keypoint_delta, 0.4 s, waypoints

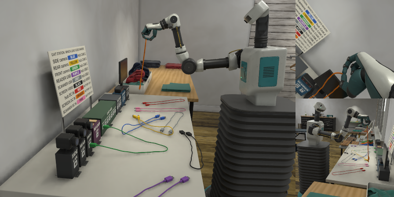R -16 59 1576, -45 87 21, -89 -44 -12, 0, tips 18 36 107, 21 49 107, 6 45 63, -10 42 56, -22 42 51. Base. Camera 1325, 1 28 96, 100 -2 0

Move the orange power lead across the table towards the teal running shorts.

R500500499503502501495498500t500506496i500494496m500500500r500500500l501500500 B490468463
